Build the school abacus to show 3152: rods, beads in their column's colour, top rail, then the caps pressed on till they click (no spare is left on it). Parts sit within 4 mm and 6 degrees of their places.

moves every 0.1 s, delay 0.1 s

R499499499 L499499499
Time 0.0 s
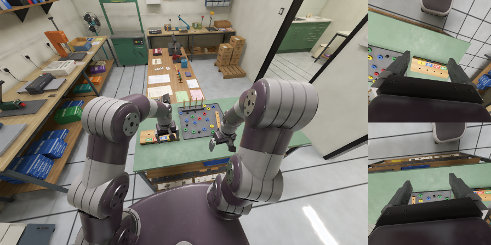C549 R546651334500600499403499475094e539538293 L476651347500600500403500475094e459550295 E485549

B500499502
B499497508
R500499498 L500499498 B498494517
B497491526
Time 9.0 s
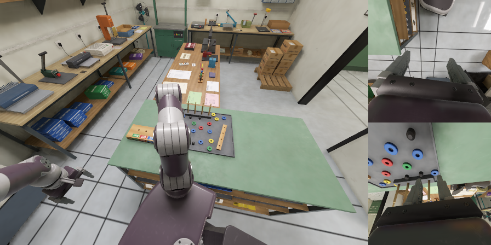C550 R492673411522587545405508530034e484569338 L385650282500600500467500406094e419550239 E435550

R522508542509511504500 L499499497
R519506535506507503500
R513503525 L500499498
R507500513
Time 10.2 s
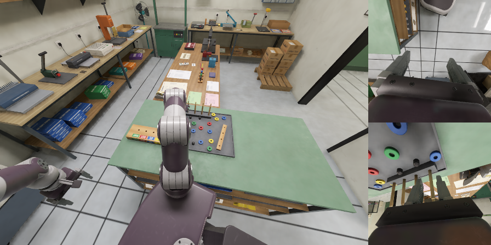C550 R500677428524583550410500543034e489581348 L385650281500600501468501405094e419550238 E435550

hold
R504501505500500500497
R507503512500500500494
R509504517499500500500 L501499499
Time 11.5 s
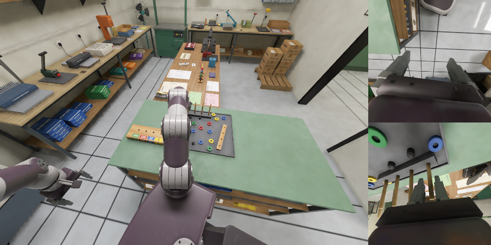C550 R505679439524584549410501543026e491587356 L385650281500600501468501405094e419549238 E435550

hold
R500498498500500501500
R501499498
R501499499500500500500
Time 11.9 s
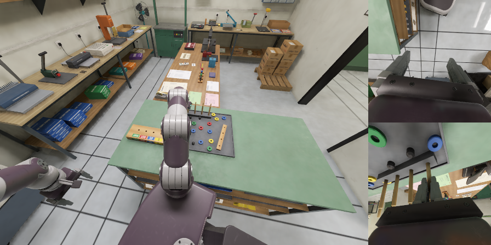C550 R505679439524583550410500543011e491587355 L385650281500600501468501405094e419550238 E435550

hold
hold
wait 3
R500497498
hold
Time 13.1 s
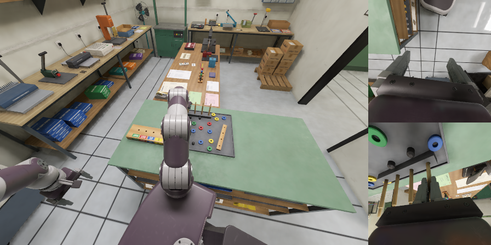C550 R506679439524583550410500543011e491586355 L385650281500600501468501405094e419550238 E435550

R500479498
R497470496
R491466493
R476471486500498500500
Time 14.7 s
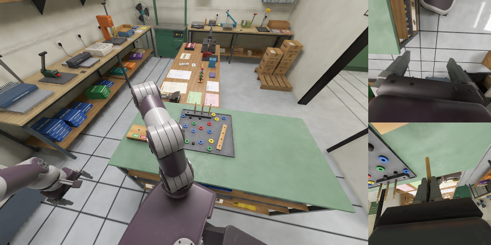C550 R449659410517583553404500530011e465566332 L385650281500600501468501405094e419550238 E435550

R449496472500496501500
R450495472500496501500
R451497473500496501500
R454503476500496500500
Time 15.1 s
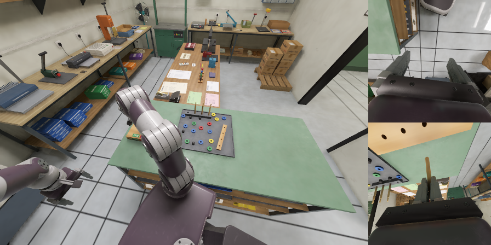C550 R428658399514583554403500524011e456566326 L385650281500600501468501405094e419550238 E435550

R460511479500497500500
R474517486
R488519492500499501500
R497513497
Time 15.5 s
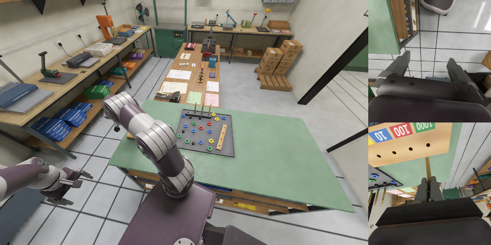C550 R412662391512583555402501521011e447571323 L385650281500600501468501405094e419550238 E435550

hold
hold
R501499498
R500500498
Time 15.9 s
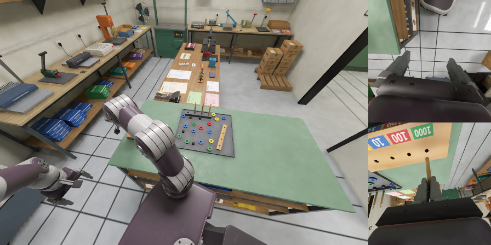C550 R411665390511583555402500520011e446573324 L385650281500600501468501405094e419549238 E435550

R500504498
R499508498499500500500
R499511498498500500500
R499510498
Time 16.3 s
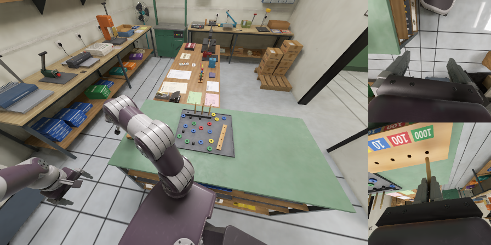C550 R411667390512583554402500520011e445574324 L385650281500600501468501405094e419550238 E435550

R500507498
R500504498
R500505498
R500506498
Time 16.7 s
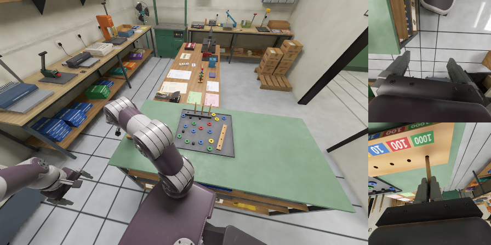C550 R411671390512584553402501520011e444576325 L385650281500600501468501405094e419549238 E435550

R501504499
hold
hold
hold
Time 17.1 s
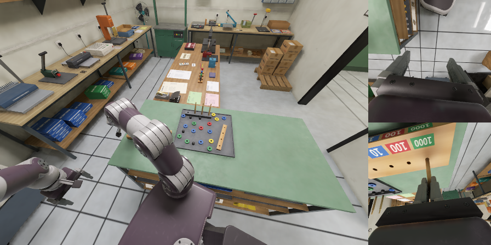C550 R411673390511584553402501520011e444578325 L385650281500600501468501405094e419550238 E435550

R500503499
R500508499
R500511499
R501510499500500500517
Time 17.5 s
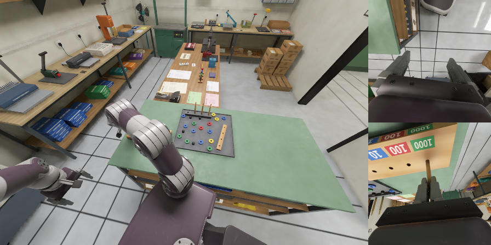C550 R411676390512584553402501520011e443579326 L385650281500600501468501405094e419549238 E435550

R501505498
hold
hold
R500499497500499501503
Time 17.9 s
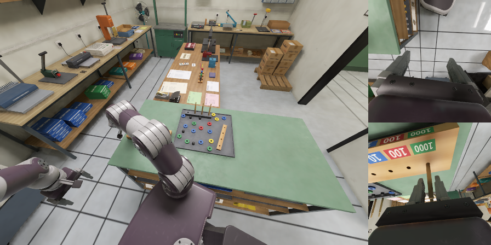C550 R411678390512584553402501520028e443581326 L385650281500600501468501405094e419549238 E435550

R498498489
R498496479500500500503
R503494472498499499500
R512494472496497499500
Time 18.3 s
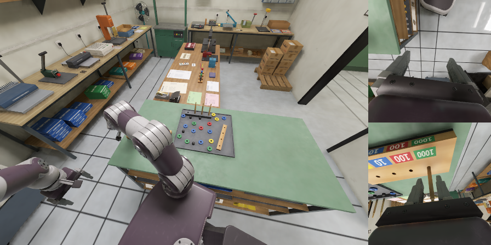C550 R410677384511584553402500520034e443580324 L385650281500600501468501405094e419550238 E435550

R531496484493494498500
R547498499490492497500
R556499508488491496500
R558499511489490497500
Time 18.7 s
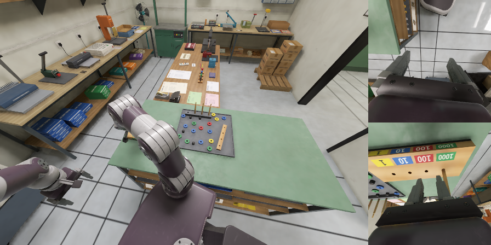C550 R424676380509589544401505510034e450572323 L385650281500600501468501405094e419550239 E435550

R557499511489490497500
R557498511489490497500
R557499511489489498500
R557499511489489498500
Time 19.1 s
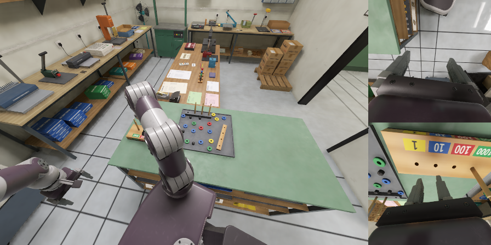C550 R447676385506595530401508493034e463564331 L385650281500600501468501405094e419550238 E435550

R556499511490490498500
R556498512490490499500
R556498512491490500500
R556498513493491500500
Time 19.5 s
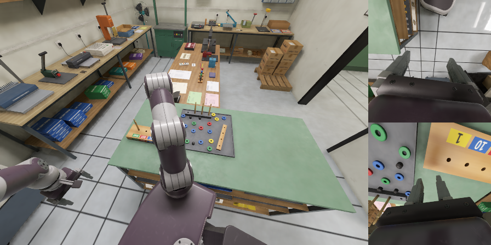C550 R470676390503599516403506477034e476561340 L385650281500600501468501405094e419550238 E435550

R555499515497493501500
R555499517500495501500
R555499519504497502500
R553499523509500503500
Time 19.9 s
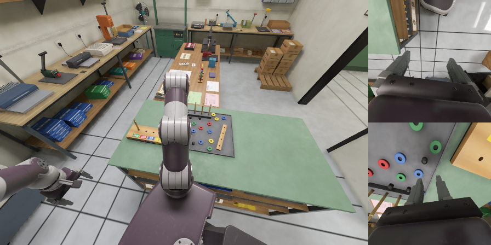C550 R493676397498599513405503468034e491563345 L385650281500600501468501405094e419550238 E435550

R546500524514503504500
R540499523517506504500
R536499522518507504500
R533499524518507505500
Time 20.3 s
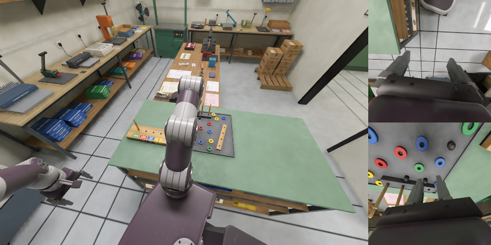C550 R511676407493595532404502473034e504567346 L385650281500600501468501405094e418550238 E435550

R529501530517507505500
R524502536516506505500
R513503534511504503500
R503502527505502502500
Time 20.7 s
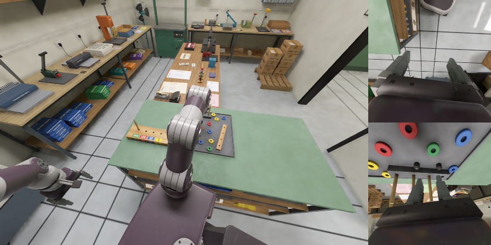C550 R523678420491585552402500483034e511576344 L385650281500600501468501405094e418550238 E435550

R497500515
hold
R499498500
hold
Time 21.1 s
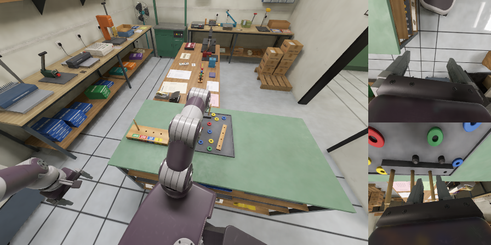C550 R522678426490584554401499484034e512581347 L385650281500600501468501405094e419550238 E435550

R500499500501500500497
R498500506501500500497
R497500512
R496500516
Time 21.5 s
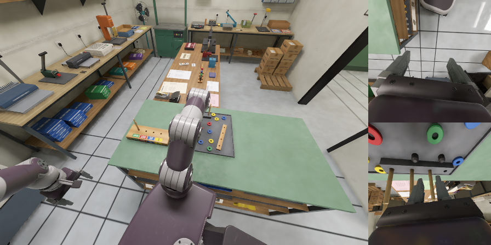C550 R522679428490583555401499484031e512582348 L385650281500600501468501405094e418550238 E435550

R496500518500500500495
R497499516
R498499511
R499498506
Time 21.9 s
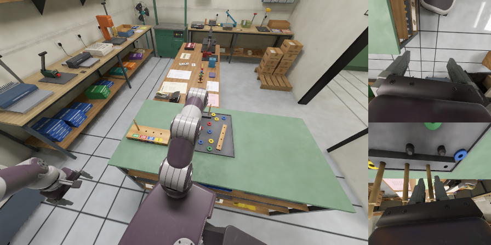C550 R520679435490583554401499484026e511584352 L385650281500600501468501405094e418550238 E435550

hold
hold
R501499498501500500474
hold
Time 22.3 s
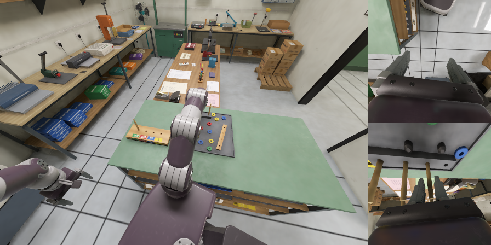C550 R520679436490583555401499484026e511585353 L385650281500600501468501405094e418550238 E435550

hold
hold
hold
hold
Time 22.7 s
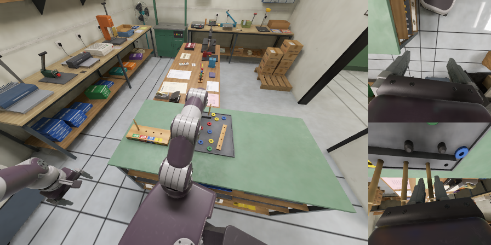C550 R520679436490583555401499484013e511585353 L385650281500600501468501405094e418550238 E435550

hold
hold
hold
hold
R500489499
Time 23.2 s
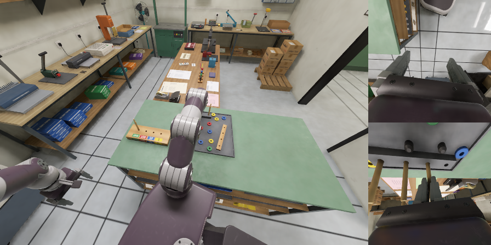C550 R520679436490583555401499484010e511585353 L385650281500600501468501405094e418550238 E435550

R499478499
R497467498
R493461495499501500500
R481459492499502500500
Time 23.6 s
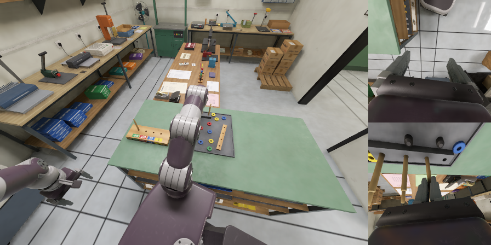C550 R520672436490583556401499484010e510580351 L385650281500600501468501405094e418550238 E435550

R469460489499503500500
R461463487499504500500
R457465486499504500500
R456467486499504500500
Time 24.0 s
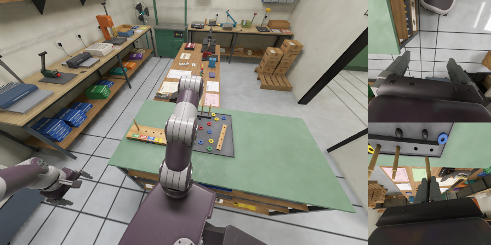C550 R509655433493583555401500488010e502565346 L385650281500600501468501405094e418550238 E435550

R456468486499504500500
R456470485499505501500
R455473483500505501500
R453478480500505500500
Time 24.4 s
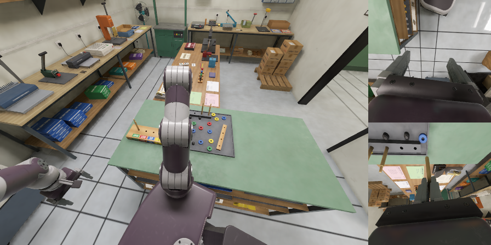C550 R491642427497584555400500495010e492553338 L385650281500600501468501405094e419550238 E435550

R451484478500505500500
R451492475499505500500
R452500473499505500500
R453508472500505500500
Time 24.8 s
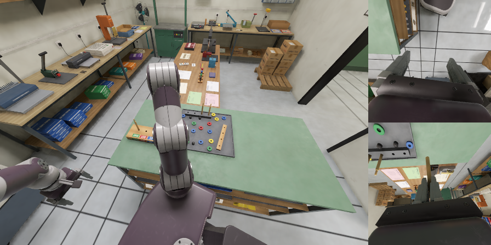C550 R471636419501584555400500502010e482548330 L385650281500600501468501405094e419550238 E435550

R455515471500505501500
R457520470500505501500
R460524469500504501500e475509496
R461526470500504500500e474511498
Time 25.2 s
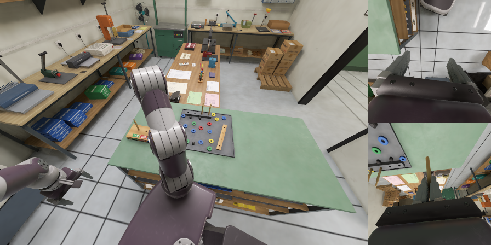C550 R452641407506584555401500510010e472550326 L385650281500600501468501405094e419550238 E435550

R462527470500504501500
R463528470500504501500
R464527472500504501500
R469529475500503500500
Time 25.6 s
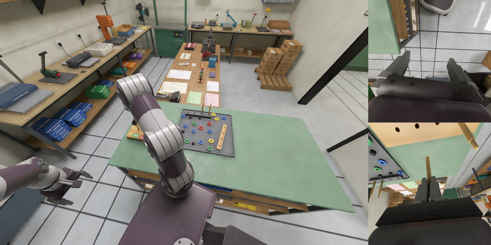C550 R436653395509583555401501516010e461555324 L385650281500600501468501405094e419549238 E435550

R476531481500502500500
R486529488500501501500
R494523494
R499512497
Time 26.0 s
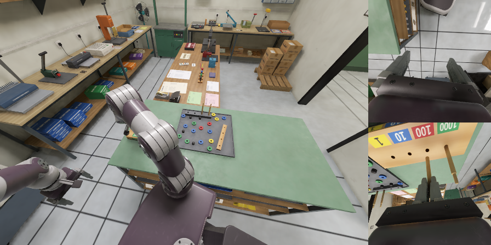C550 R426666387512583554402501520010e452564324 L385650281500600501468501405094e419549238 E435550

hold
hold
hold
R501503499
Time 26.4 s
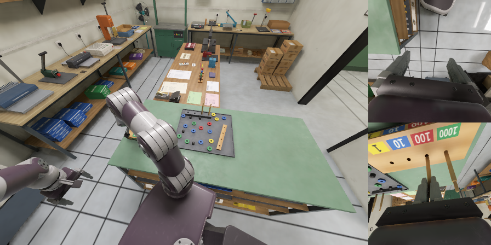C550 R425669387511583554402500520010e450567325 L385650281500600501468501405094e419549238 E435550

R501507499501500499500
R501508499
R500506499
R500504499
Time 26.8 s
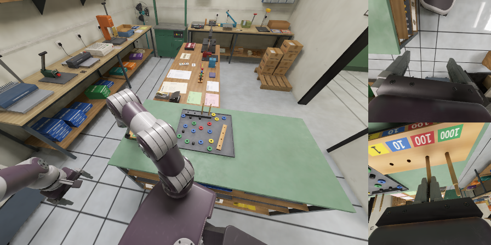C550 R425672387512583555402501520010e450568325 L385650281500600501468501405094e419549238 E435550

hold
R501499499
hold
R501500499
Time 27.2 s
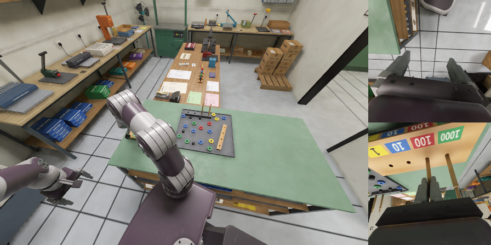C550 R425673387512583555402501520010e449569326 L385650281500600501468501405094e419549238 E435550

R500503499
R500508499
R500510499
R501510499500500500518
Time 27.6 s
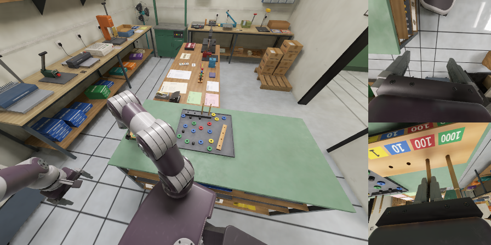C550 R425675387512583555402501520010e449571326 L385650281500600501468501405094e419549238 E435550

hold
hold
hold
R500499497
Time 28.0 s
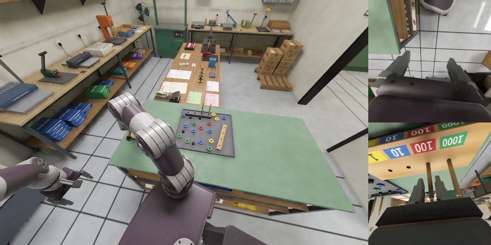C550 R425678387512583554402501520028e448573327 L385650281500600501468501405094e419549238 E435550

R498498489
R497496480500500500505
R502492473498500500500
R509488473496499501500
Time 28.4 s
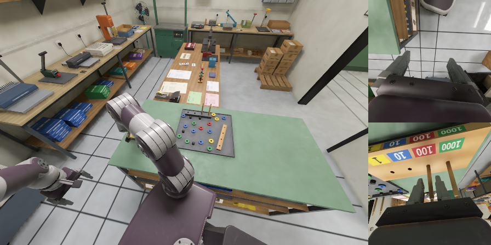C550 R425677383512583555402501520033e448572324 L385650281500600501468501405094e419549238 E435550

R524483485492498501500
R539480501488498501500
R547479511486498501500
R549479515485497501500
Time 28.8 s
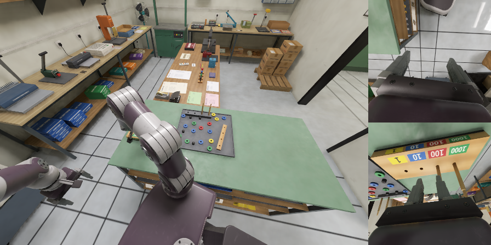C550 R433671377510588546402502517033e456562323 L385650281500600501468501405094e419550239 E435550

R549478515485497501500
R549479515486498501500
R550480515488497502500
R551482516489497502500
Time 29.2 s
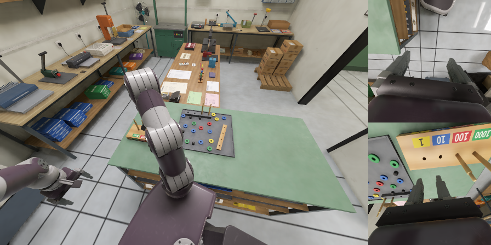C550 R453662383506596527401503513033e469551329 L385650281500600501468501405094e419550238 E435550

R552486516491497502500
R552490517494497501500
R553495517498496501500
R553499518501496501500
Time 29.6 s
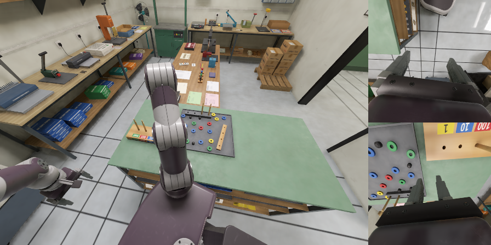C550 R474657391501599514400500508033e482550334 L385650281500600501468501405094e419549238 E435550

R554505517504497500500
R554509518507497500500
R552514517510497500500
R551517518513497500500
